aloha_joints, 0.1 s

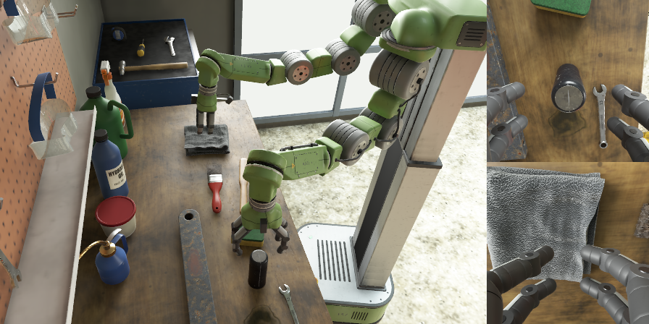R joints -21 32 40 34 138 123 55, 638 14 96, 11 4 -99, -24 97 2, 25, tips 19 -21 146, 18 20 147, -18 20 147, -18 -20 147. L joints 47 7 81 24 60 -148 22, 413 555 155, -1 -1 -100, -99 -16 1, 84, tips 19 50 147, 18 -50 147, -18 -50 147, -18 50 147. Torso joints 775. Camera 424 1161 952, 4 -75 -66, -100 -8 3
[0.822, 0.130, 1.411, 0.422, 1.052, -2.585, 0.389, 0.67, 0.019, 0.050, 0.147, 0.018, -0.050, 0.147, -0.018, -0.050, 0.147, -0.018, 0.050, 0.147, -0.360, 0.558, 0.690, 0.599, 2.402, 2.141, 0.951, 0.20, 0.019, -0.021, 0.146, 0.018, 0.020, 0.147, -0.018, 0.020, 0.147, -0.018, -0.020, 0.147, 0.775]

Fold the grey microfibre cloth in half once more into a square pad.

[0.822, 0.133, 1.407, 0.422, 1.051, -2.584, 0.388, 0.67, 0.019, 0.050, 0.147, 0.018, -0.050, 0.147, -0.018, -0.050, 0.147, -0.018, 0.050, 0.147, -0.374, 0.660, 0.584, 0.538, 2.416, 2.085, 0.994, 0.22, 0.019, -0.022, 0.146, 0.018, 0.022, 0.147, -0.018, 0.022, 0.147, -0.018, -0.022, 0.147, 0.775]
